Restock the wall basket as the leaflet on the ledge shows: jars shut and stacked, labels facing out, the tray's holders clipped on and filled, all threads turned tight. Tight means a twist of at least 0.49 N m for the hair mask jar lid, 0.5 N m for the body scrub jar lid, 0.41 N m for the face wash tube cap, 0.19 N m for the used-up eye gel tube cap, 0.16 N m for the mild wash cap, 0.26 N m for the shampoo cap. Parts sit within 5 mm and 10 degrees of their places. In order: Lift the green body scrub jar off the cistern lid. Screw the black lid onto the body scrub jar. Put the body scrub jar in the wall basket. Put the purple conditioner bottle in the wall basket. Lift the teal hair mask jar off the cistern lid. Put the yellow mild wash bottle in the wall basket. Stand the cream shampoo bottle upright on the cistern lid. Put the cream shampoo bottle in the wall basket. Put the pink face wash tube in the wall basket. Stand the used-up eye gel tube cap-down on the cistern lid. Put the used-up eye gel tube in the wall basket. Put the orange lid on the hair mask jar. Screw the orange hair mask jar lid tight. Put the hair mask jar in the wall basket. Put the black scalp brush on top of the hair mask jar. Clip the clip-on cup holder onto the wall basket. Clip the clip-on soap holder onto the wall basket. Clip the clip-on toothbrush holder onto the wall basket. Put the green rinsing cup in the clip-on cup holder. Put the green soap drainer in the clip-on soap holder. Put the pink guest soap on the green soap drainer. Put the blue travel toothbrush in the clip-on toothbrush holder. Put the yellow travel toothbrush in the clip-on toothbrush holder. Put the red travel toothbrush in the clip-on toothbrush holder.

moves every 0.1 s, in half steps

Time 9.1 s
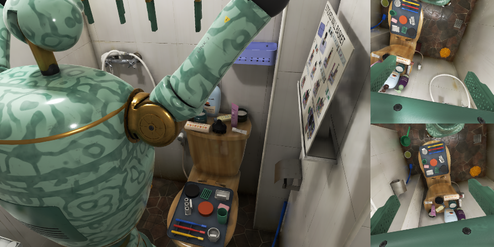C536 R488549430500600500404500527110e530518375 L427554482501600499403501526110e363521458

L504498495 B509513498
B504506499
B505505500
B509509499
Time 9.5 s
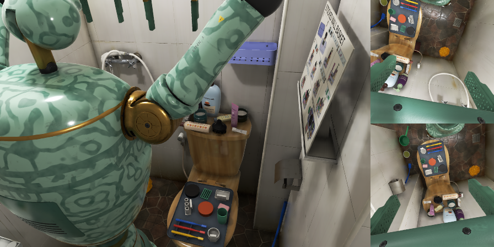C536 R486549433499600500404499528110e527518379 L425553485500600500403500526110e360521462

B514514498
B519519497
R494498505 B523522496
B526524496
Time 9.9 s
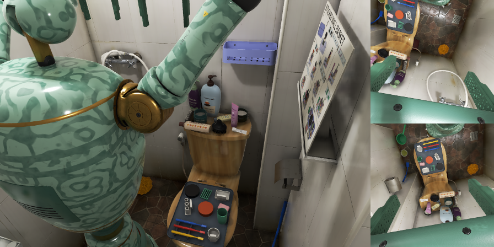C536 R480549444500600500404500529110e521518387 L420554496500600500404501527110e356521472

B527526496
B527526496
B526525496
B523522496
